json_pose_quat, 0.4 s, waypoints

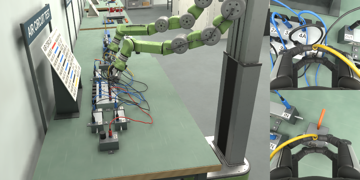R 720 -384 59, 51 18 -84, 34 -94 0, 7, tips 19 -11 130, 18 12 131, -18 4 130, -18 -6 130. L 707 -42 53, 54 9 -83, 17 -99 0, 7, tips 18 11 130, 18 -12 131, -18 -5 130, -18 5 130. Base. Camera 728 1464 709, -10 -89 -44, -99 13 -4
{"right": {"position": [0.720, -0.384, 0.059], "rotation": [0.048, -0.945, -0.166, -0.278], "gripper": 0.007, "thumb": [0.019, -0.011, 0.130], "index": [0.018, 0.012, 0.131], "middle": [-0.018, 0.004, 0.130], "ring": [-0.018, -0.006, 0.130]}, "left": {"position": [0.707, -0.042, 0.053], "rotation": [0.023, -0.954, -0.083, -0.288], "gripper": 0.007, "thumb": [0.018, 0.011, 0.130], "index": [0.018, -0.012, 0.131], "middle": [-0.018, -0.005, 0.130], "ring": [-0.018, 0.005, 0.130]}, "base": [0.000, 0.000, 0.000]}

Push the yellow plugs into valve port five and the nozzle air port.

{"right": {"position": [0.717, -0.384, 0.043], "rotation": [0.041, -0.962, -0.168, -0.212], "gripper": 0.000, "thumb": [0.019, 0.008, 0.116], "index": [0.018, -0.017, 0.109], "middle": [-0.018, -0.021, 0.108], "ring": [-0.018, 0.021, 0.108]}, "left": {"position": [0.704, -0.040, 0.038], "rotation": [0.022, -0.969, -0.083, -0.232], "gripper": 0.000, "thumb": [0.018, -0.008, 0.116], "index": [0.018, 0.017, 0.109], "middle": [-0.018, 0.021, 0.108], "ring": [-0.018, -0.021, 0.109]}}
